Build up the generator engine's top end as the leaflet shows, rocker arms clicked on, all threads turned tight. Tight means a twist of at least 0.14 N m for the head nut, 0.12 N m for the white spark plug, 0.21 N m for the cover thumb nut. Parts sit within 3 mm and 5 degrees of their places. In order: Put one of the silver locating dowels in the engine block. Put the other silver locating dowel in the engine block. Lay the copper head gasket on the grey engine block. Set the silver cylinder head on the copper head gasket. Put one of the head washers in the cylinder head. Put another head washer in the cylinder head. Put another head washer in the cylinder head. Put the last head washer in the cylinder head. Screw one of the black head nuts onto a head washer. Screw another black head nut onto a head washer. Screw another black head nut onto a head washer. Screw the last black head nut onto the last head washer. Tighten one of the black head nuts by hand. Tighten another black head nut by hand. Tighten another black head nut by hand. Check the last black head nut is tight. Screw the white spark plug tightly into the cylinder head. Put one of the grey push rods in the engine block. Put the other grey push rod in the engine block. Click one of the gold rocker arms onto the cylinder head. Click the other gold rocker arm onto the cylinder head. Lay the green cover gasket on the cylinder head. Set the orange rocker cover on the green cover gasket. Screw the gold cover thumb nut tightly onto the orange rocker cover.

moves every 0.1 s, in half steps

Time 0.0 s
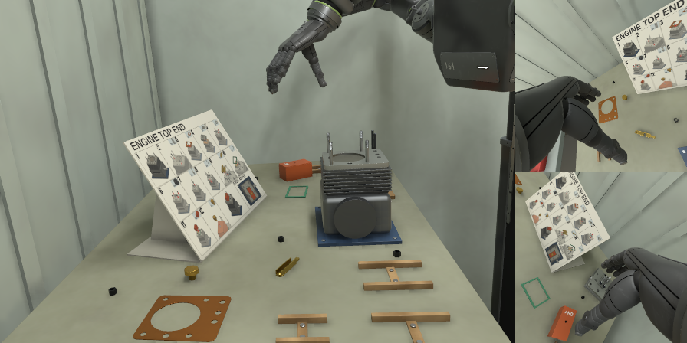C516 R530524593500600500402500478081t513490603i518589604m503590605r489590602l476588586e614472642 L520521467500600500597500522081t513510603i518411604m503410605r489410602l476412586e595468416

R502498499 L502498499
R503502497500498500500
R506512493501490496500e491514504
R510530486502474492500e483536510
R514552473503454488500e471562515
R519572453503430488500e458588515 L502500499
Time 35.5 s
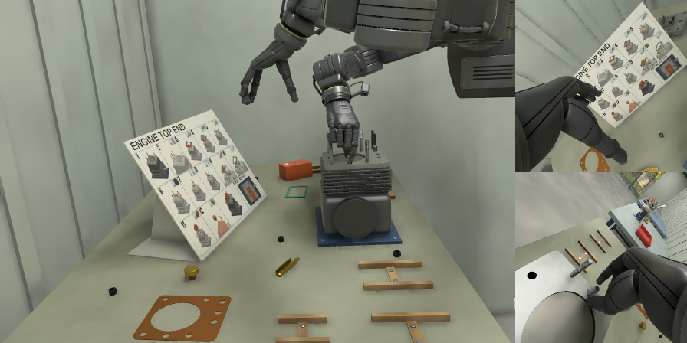C516 R547563491498600498509498400011t513523604i513556605m506537562r491534555l482533550e576518581 L507528483500600500591500458081t513510603i518411604m503410605r489410602l476412586e548494400

hold
hold
R504486501501500498500
R504474501503500497500
R504468495
R504472487505500497500
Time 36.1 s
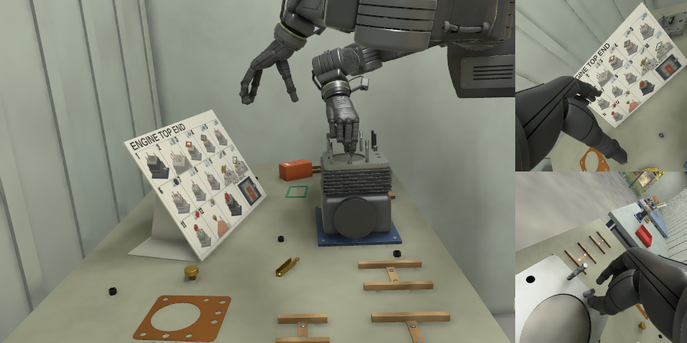C516 R547560491499600499509499400011t512523604i513556605m506537562r491534555l482533550e576516581 L507528483500600500591500458081t513510603i518411604m503410605r489410602l476412586e548494400

R506482479
R505494474
R505506483
R503514490
R503518497
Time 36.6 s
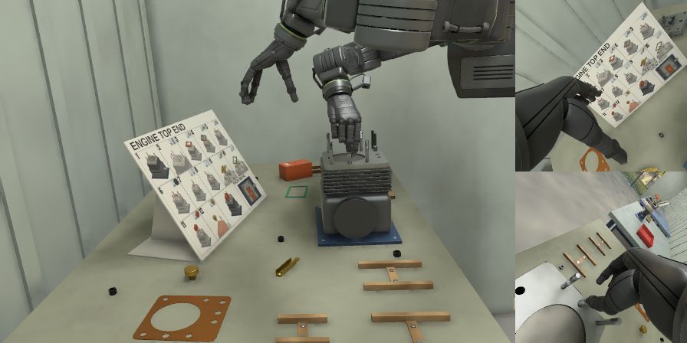C516 R548560487500600500509500400011t512523604i513556605m506537562r491534555l482533550e574515577 L507528482500600500591500458081t513510603i518411604m503410605r489410602l476412586e548494400

R502516501
R504512501
hold
hold
Rt501503500
Rt501504500
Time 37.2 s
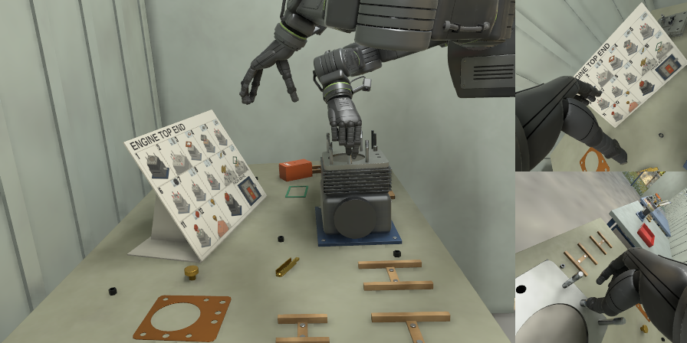C516 R548561487500600501509501400014t512520605i513556605m506537562r491534555l482533550e574516577 L507528483500600500591500458081t513510603i518411604m503410605r489410602l476412586e548494400

Rt501505500
hold
R502508499t501506499
R503510497
Rt501506499
R503510497t501507499
Rt502508499
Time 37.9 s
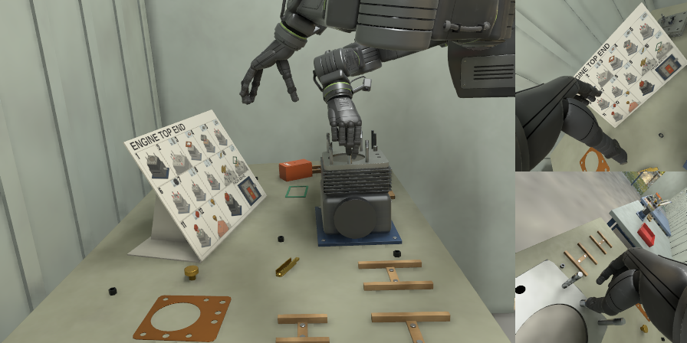C516 R548561487500600501509501400014t512520605i513556605m506537562r491534555l482533550e574516576 L507528483500600500591500458081t513510603i518411604m503410605r489410602l476412586e548494400

Rt502509499
hold
Rt501510498
hold
R505512497t501510498
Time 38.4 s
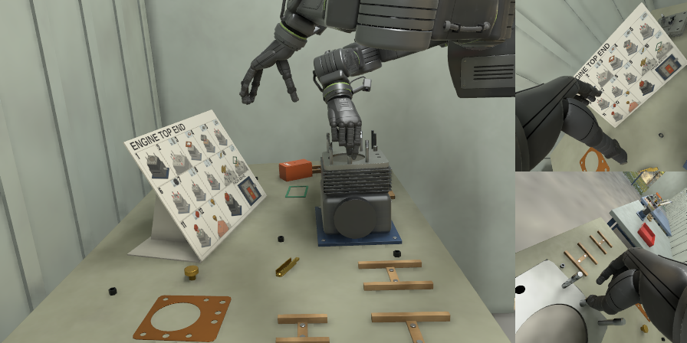C516 R548561487500600501509501400009t513525604i513556605m506537562r491534555l482533550e574516576 L507528483500600500591500458081t513510603i518411604m503410605r489410602l476412586e548494400

R504514495
hold
Rt500500501
Rt500497501
Rt499495501
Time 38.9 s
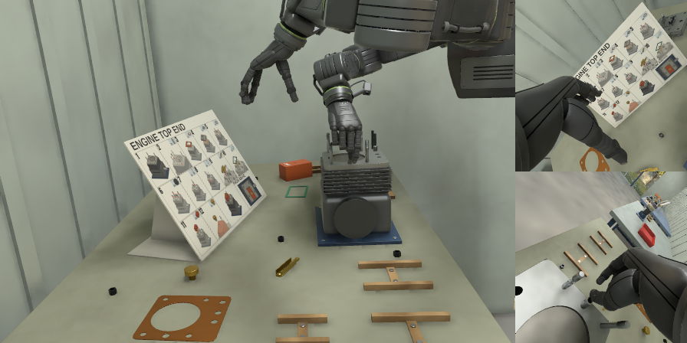C516 R548563486500600500509500400002t514531603i513556605m506537562r491534555l482533550e574517576 L507528482500600500591500458081t513510603i518411604m503410605r489410602l476412586e548494400

Rt499493501
Rt499492501
Rt499491502
R503500505t499490502
R502502507t499490502
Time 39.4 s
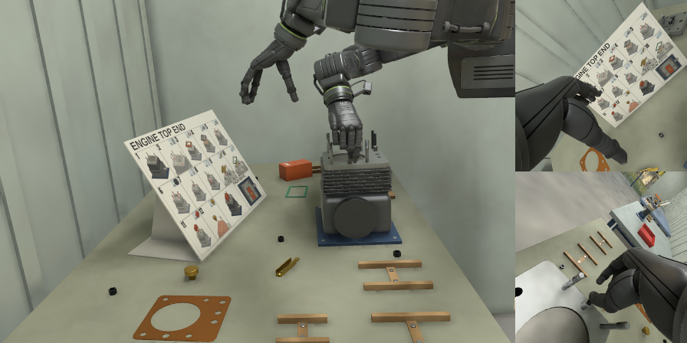C516 R548563486500600500509500400005t513528603i513556605m506537562r491534555l482533550e574517576 L507528482500600500591500458081t513510603i518411604m503410605r489410602l476412586e548494400

Rt499489502
Rt498488502
Rt498487502
Rt498486502
Rt498486502
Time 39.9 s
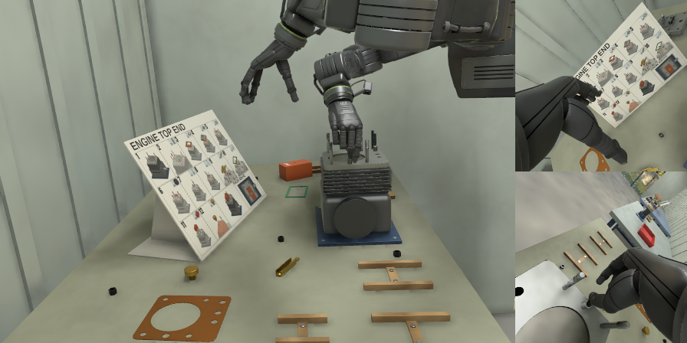C516 R548563486500600500509500400007t513527604i513556605m506537562r491534555l482533550e574517576 L507528482500600500591500458081t513510603i518411604m503410605r489410602l476412586e548494400

Rt498485502
Rt498484502
R500504508t498484502
R499504510t498483502
hold
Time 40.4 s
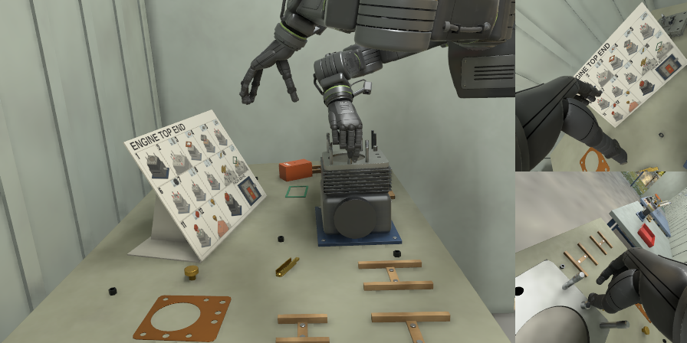C516 R548562486500600500509500400008t513526604i513556605m506537562r491534555l482533550e574517577 L507528482500600500591500458081t513510603i518411604m503410605r489410602l476412586e548494400

Rt498482501
hold
R502506507t499482501
Rt499482502
Rt499482502
Rt500482502
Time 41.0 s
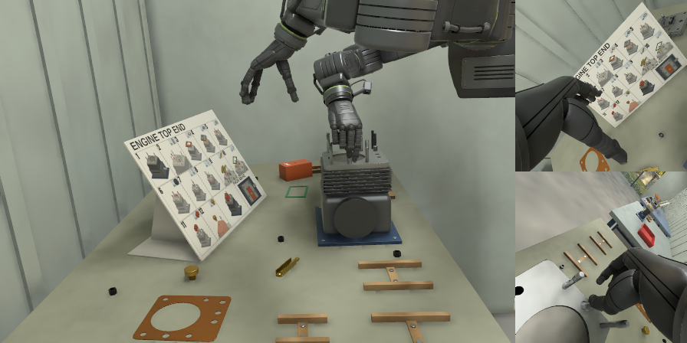C516 R548562486500600500509500400009t512524604i513556605m506537562r491534555l482533550e574517577 L507528482500600500591500458081t513510603i518411604m503410605r489410602l476412586e547494400

R500498506t500481502
R501490504
R501482504
R501476504t500482501e496482501
R501480504
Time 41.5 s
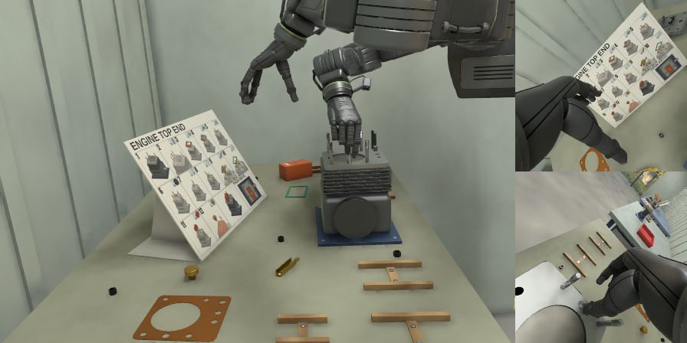C516 R548560487500600500509500400025t512509606i513556605m506537562r491534555l482533550e574516577 L507528483500600500591500458081t513510603i518411604m503410605r489410602l476412586e547494400

Rt500506499
Rt500514499
Rt500515499
hold
hold
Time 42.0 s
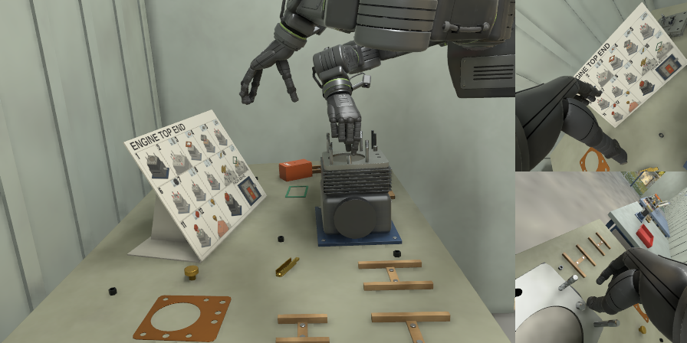C516 R548559486500600500509500400012t512522605i513556605m506537562r491534555l482533550e574514577 L507528483500600500591500458081t513510603i518411604m503410605r489410602l476412586e548494400

R502500515
R501502525
R502506532
R502510532
R502514521
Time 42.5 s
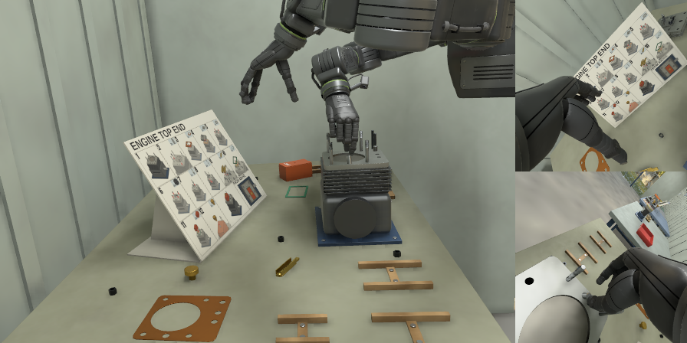C516 R547560491500600500509500400011t512523605i513556605m506537562r491534555l482533550e575515580 L507528483500600500591500458081t513510603i518411604m503410605r489410602l476412586e548494400

R501520513
R503522505
R502522501
hold
hold
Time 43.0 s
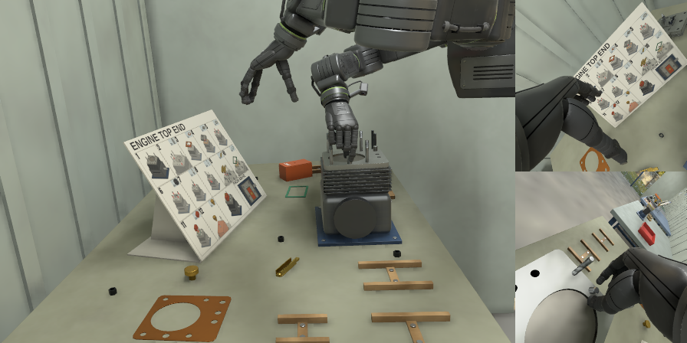C516 R547564492500600500509500400011t512523605i513556605m506537562r491534555l482533550e576517581 L507528482500600500591500458081t513510603i518411604m503410605r489410602l476412586e548494400

R504502501
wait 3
R502500501
hold
hold
R502500501
hold
hold
Rt501506500i500496500
hold
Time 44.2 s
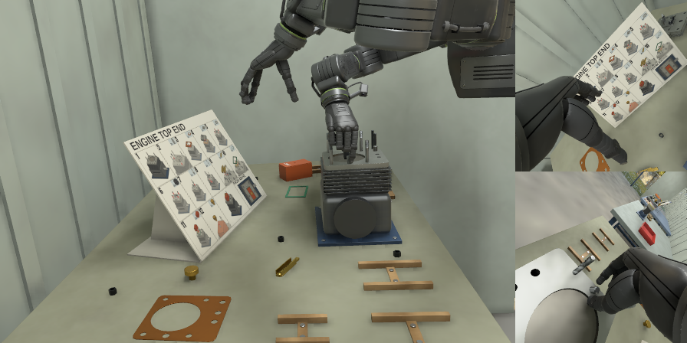C516 R547564492500600500509500400010t512524605i513555605m506537562r491534555l482533550e576518581 L507528483500600500591500458081t513510603i518411604m503410605r489410602l476412586e548494400

Rt500506500i500496500
Rt500506499i500496500
Rt500500499i500496500
Ri500496500
Ri501495500
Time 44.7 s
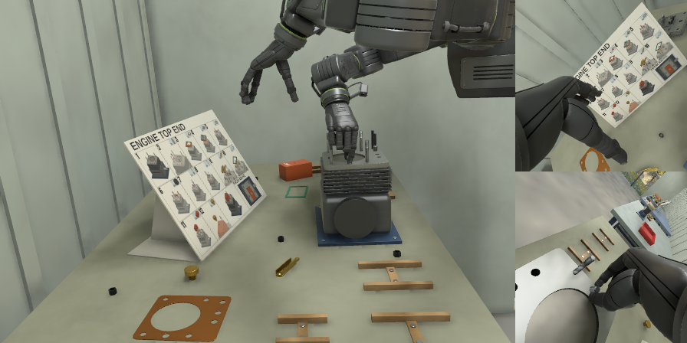C516 R547564492500600500509500400003t513528604i513550605m506537562r491534555l482533550e576518581 L507528483500600500591500458081t513510603i518411604m503410605r489410602l476412586e548494400

Rt500504499i500497499
Rt500509498i501493497m500500498r500500498l500501499
Rt500510498i501493497m500500497l501500498
Rt501509498r500500497l501500498
Ri501492497m500500497l501500498
Rr500500498l501500498
Rm500500497r500500498l500500498
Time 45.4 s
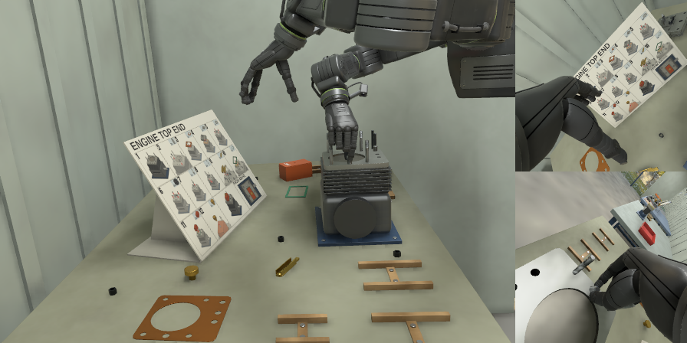C516 R547564492500600500509500400001t513529604i513548605m506537557r492534551l483533546e576518581 L507528483500600500591500458081t513510603i518411604m503410605r489410602l476412586e548494400

hold
Rm500500497r500500498l500500498
hold
Rm500500498r500500498l500501498
R503498497
R504498495i501493497m500501498r500501498
R504498493
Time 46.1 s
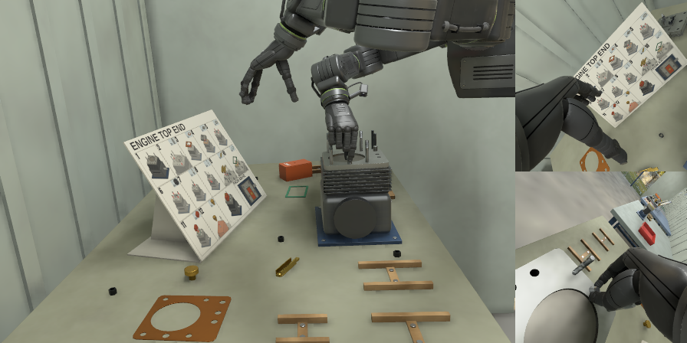C516 R547564491500600500509500400001t513529605i514547605m506537554r492534548l482534544e576518580 L507528483500600500591500458081t513510603i518411604m503410605r489410602l476412586e548494400

hold
R504498495t501510497i501495499r500501499l500501499
hold
hold
Rr499501500
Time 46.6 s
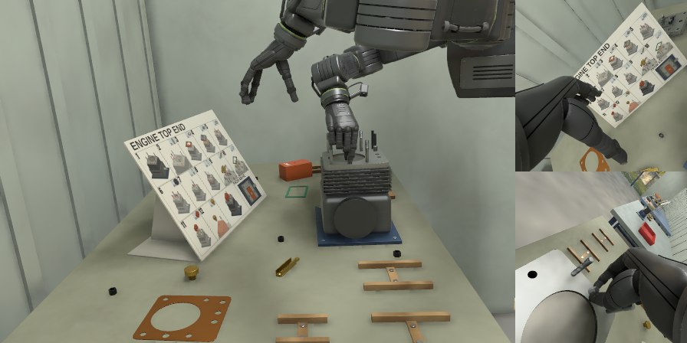C516 R547564491500600500509500400001t512529604i514547605m506538552r492535547l482535543e576518580 L507528483500600500591500458081t513510603i518411604m503410605r489410602l476412586e548494400

hold
Rt502510497
Rt502514495i501491496
Rt503517494i502488495
Rt503518494i502487495
R504502499
Rt503517493
R504506499
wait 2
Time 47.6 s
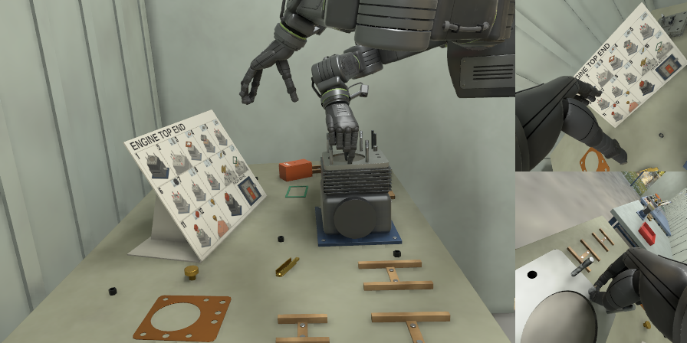C516 R547565491500600500509500400000t512530604i514546605m506538552r491536547l482535542e576518580 L507528483500600500591500458081t513510603i518411604m503410605r489410602l476412586e548494400

hold
R504506499
hold
R504508499
hold
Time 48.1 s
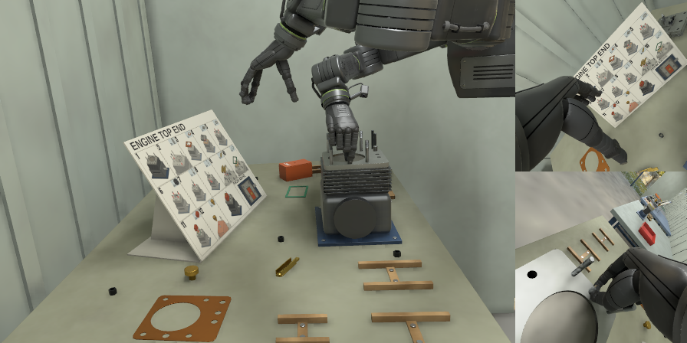C516 R547565491500600500509500400000t512530604i514546605m506538552r491536547l482535542e576518580 L507528483500600500591500458081t513510603i518411604m503410605r489410602l476412586e548494400

R504508501
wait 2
R504504499t504513496i502491497
R504502499t501504499i500497499
R504500499t500499500i500501500
Rt500499500
Rt501499500i500502500
Rt501498500i500503500
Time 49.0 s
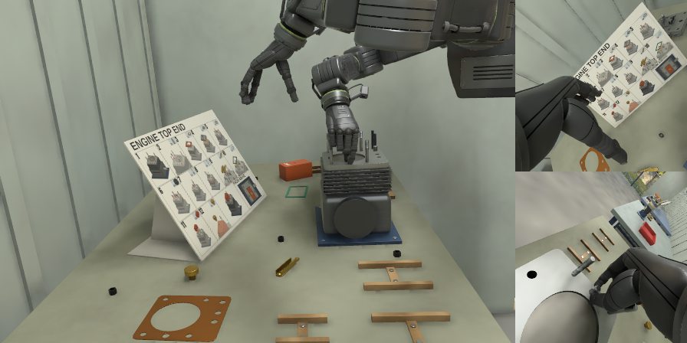C516 R547565490500600500509500400003t511528604i514548605m506538552r491536547l482535542e576518579 L507528482500600500591500458081t513510603i518411604m503410605r489410602l476412586e548494400

Rt501496500i499506500m500500501r500499501l500500501
Rt501495500i499506500m500500502r500499504
Rm500499506r500499503l500499503
Rt501499500m500497505r500499506l501498505
Ri500501500m499499506
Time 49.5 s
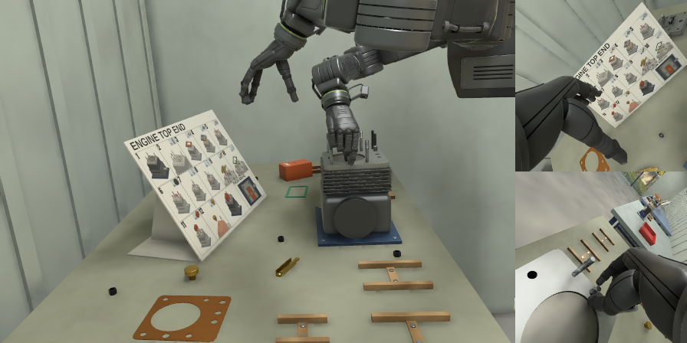C516 R547565490500600500509500400010t512523604i513555605m506536557r491534551l482534546e576518579 L507528483500600500591500458081t513510603i518411604m503410605r489410602l476412586e548494400

Rm499501503r500499504l500500503
Rm500501503r500500502l500500501
Rm500500502l500500501
Rm500500502
Rl501500501
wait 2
R504488501l500500501
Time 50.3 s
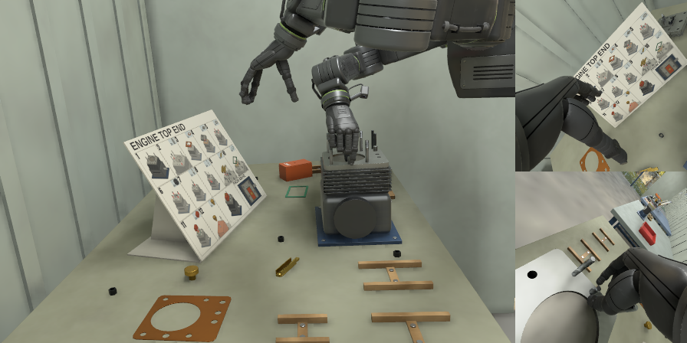C516 R547565490500600500509500400010t513523604i513555605m505537562r491534555l482533549e576518579 L507528483500600500591500458081t513510603i518411604m503410605r489410602l476412586e548494400

R504478501
R503470497
R505472491
R505480483
R506490477
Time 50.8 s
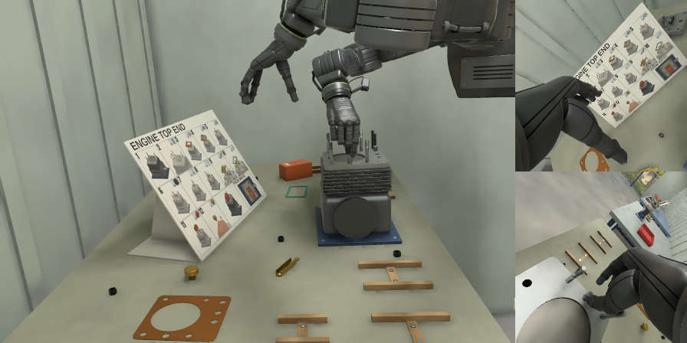C516 R548561489500600500509500400010t513523604i513555605m505537562r491534555l482533550e575516579 L507528483500600500591500458081t513510603i518411604m503410605r489410602l476412586e548494400

hold
R505498489
hold
hold
hold
R502502501
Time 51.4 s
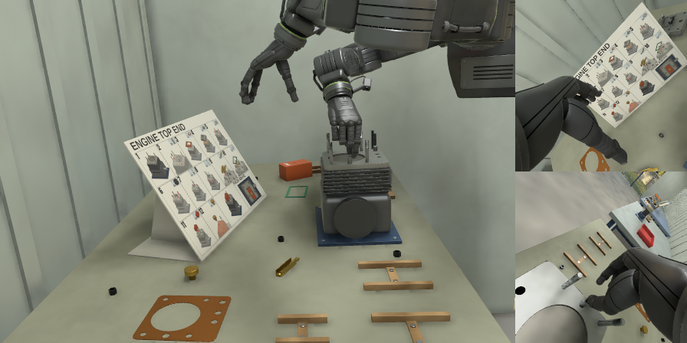C516 R548560487500600500509500400010t513523604i513555605m505537562r491534555l482533550e574516577 L507528483500600500591500458081t513510603i518411604m503410605r489410602l476412586e548494400

R502504499
R502506499
R502506501
R504504501
Re498494499
hold
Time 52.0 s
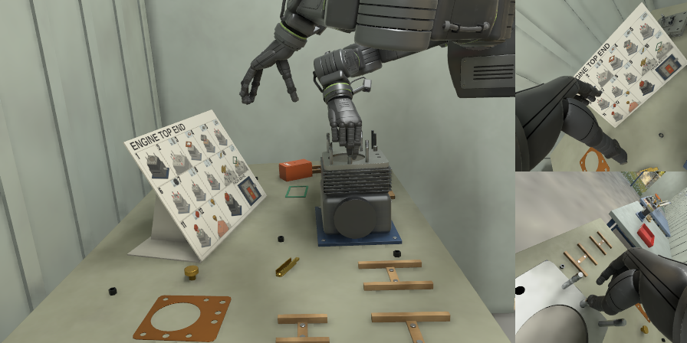C516 R548561487500600500509500400010t513523604i513555605m505537562r491534555l482533550e574516577 L507528483500600500591500458081t513510603i518411604m503410605r489410602l476412586e548494400

R502504501t500499501
hold
hold
R504506501
R504508501
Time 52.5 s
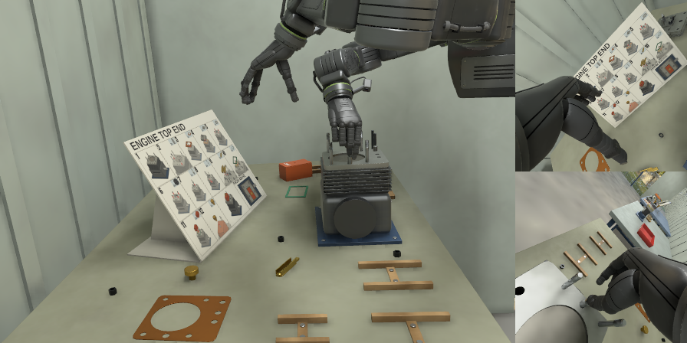C516 R548561486500600500509500400010t513523605i513555605m505537562r491534555l482533550e574515577 L507528483500600500591500458081t513510603i518411604m503410605r489410602l476412586e548494400

hold
hold
R502508501
hold
R501510502
R501512502t499499500
hold
R501512502
hold
Rt499498501
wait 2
R499514502
hold
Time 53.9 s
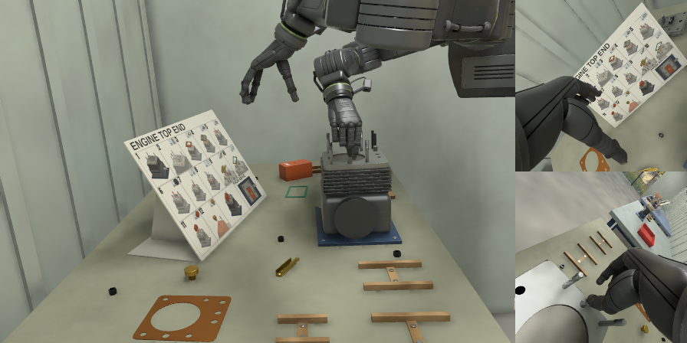C516 R548561487500600501509501400009t513524604i513555605m505537562r491534555l482533550e574515577 L507528483500600500591500458081t513510603i518411604m503410605r489410602l476412586e548494400

R499516502t498497501
hold
hold
Rt497496501
hold
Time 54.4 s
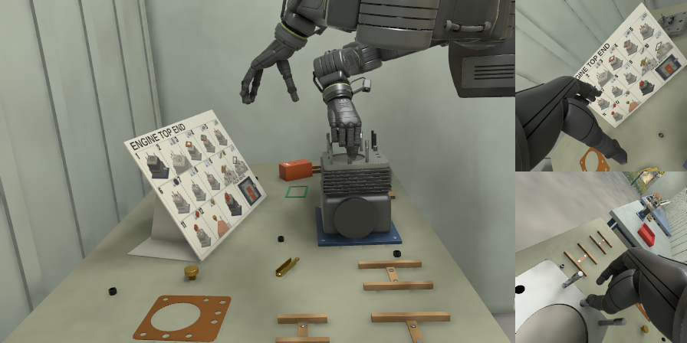C516 R548561487500600501509501400009t514524604i513555605m505537562r491534555l482533550e574515576 L507528483500600500591500458081t513510603i518411604m503410605r489410602l476412586e548494400

hold
R501516502
R501518502
Rt496496501
Rt496496501
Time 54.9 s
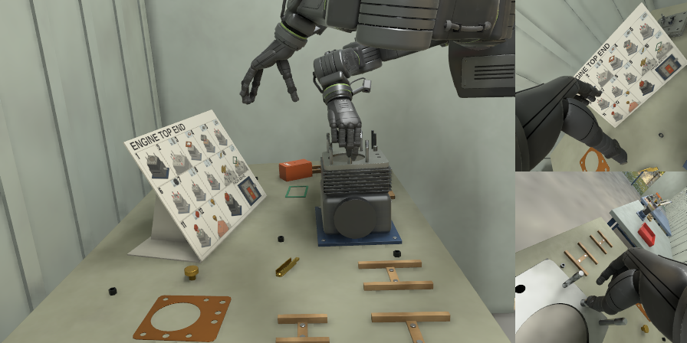C516 R548562487500600501509501400012t513521605i513555605m505537562r491534555l482533550e574516576 L507528483500600500591500458081t513510603i518411604m503410605r489410602l476412586e548494400

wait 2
R500518500t497499500
R501520498t497500500
hold
Rt497501500
Rt497502500
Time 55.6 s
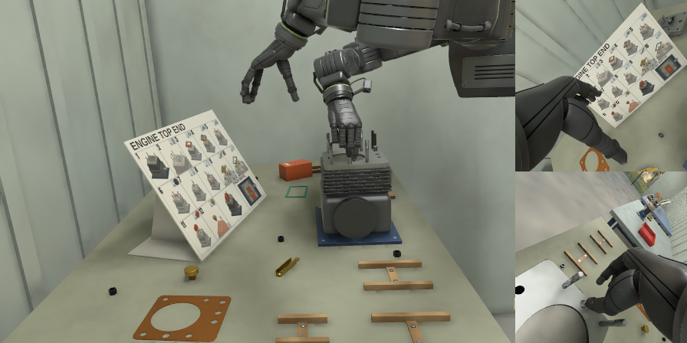C516 R548562486500600501509501400014t513520605i513555605m505537562r491534555l482533550e574515576 L507528483500600500591500458081t513510603i518411604m503410605r489410602l476412586e548494400

Rt497503499
Rt497504499
hold
Rt497505500
R502516499t497505500
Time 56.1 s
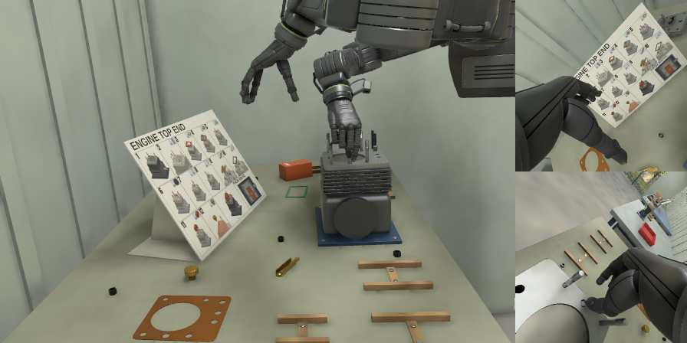C516 R548562487500600501509501400013t512520604i513555605m505537562r491534555l482533550e574516576 L507528483500600500591500458081t513510603i518411604m503410605r489410602l476412586e548494400

R503516497t497506500
hold
Rt498507500
hold
Rt499508499
Rt499509498
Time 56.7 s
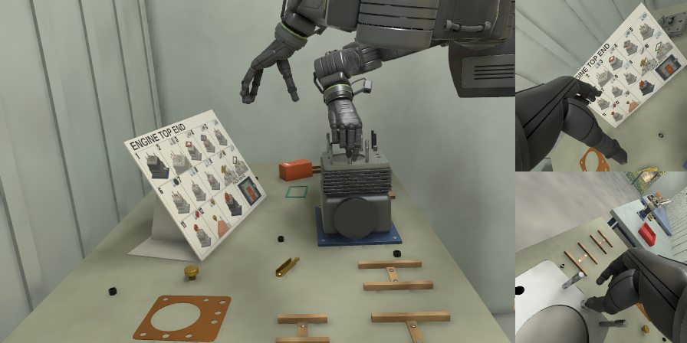C516 R548562486500600501509501400013t512520605i513555605m505537562r491534555l482533550e573516576 L507528483500600500591500458081t513510603i518411604m503410605r489410602l476412586e548494400

hold
Rt499509498
hold
hold
hold
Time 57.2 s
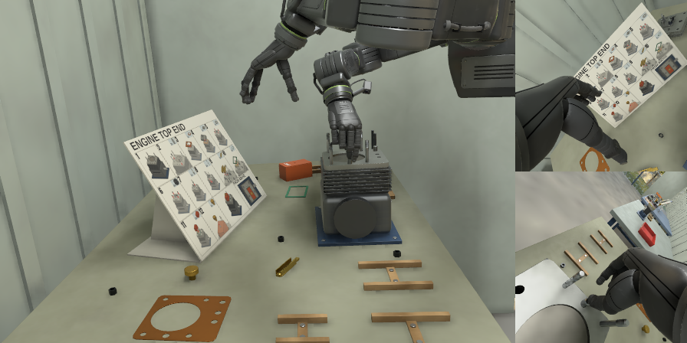C516 R548562486500600501509501400008t512525604i513555605m505537562r491534555l482533550e574516576 L507528483500600500591500458081t513510603i518411604m503410605r489410602l476412586e548494400

hold
Rt499503500
R502506499t499499500
Rt500496501
Rt500494501
